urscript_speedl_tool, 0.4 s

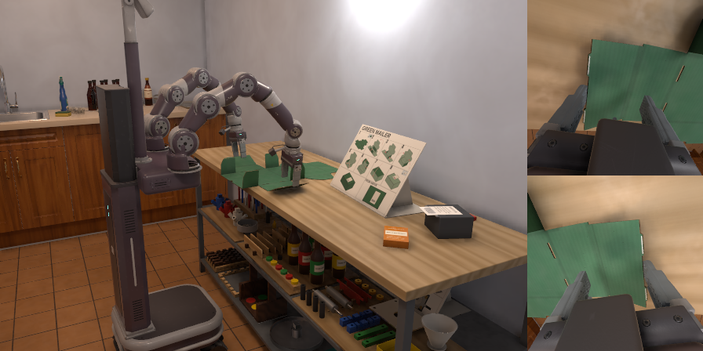R 108 547 1833, -5 98 17, 46 17 -87, 82. L -127 547 2270, 12 99 -12, 46 -16 -87, 82. Base. Camera 602, 0 28 96, 100 1 0

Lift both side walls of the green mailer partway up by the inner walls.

speedl(in_tool([-0.001, -0.057, -0.064, 0.30, 0.28, 0.03]), a=5) # right
rq_move(38) # right
speedl(in_tool([0.001, 0.054, -0.065, -0.29, 0.27, -0.04]), a=5) # left
rq_move(38) # left
set_base([0.000, 0.000, 0.000])
